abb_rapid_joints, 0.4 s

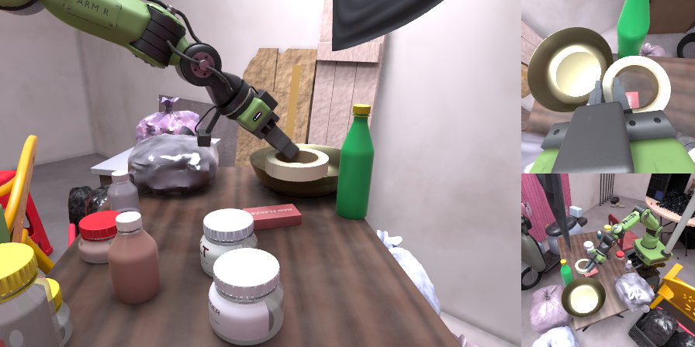R joints -20 46 -2 77 -1 11 1, 637 217 827, 68 24 -69, 33 -94 0, 19. Torso joints 22. Camera 567 -435 1014, 3 94 -34, 100 -3 1
MoveAbsJ [-20.2,46.3,-1.7,76.8,-1.0,10.5,0.8], vmax, fine, tool0;
g_MoveTo 19.2;
Set_torso [21.7];

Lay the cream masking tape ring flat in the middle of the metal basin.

MoveAbsJ [-24.3,55.2,1.0,61.3,-6.6,17.8,-5.5], vmax, fine, tool0;
g_MoveTo 11.9;
